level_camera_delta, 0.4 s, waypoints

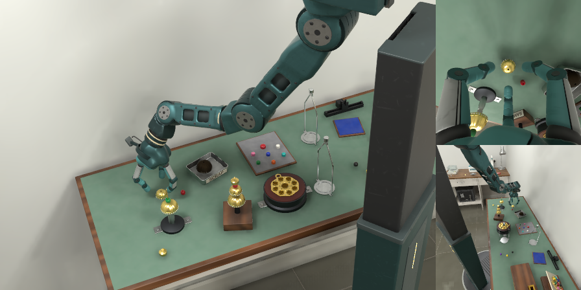R -274 1308 1374, 1 100 0, 92 0 39, 56, tips 0 -36 152, 32 18 152, -31 18 152. Base. Camera 2179, -5 65 76, 100 8 0

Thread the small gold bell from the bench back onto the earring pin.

R500506500500500501501t500500500i500500500m500500500 B500500500
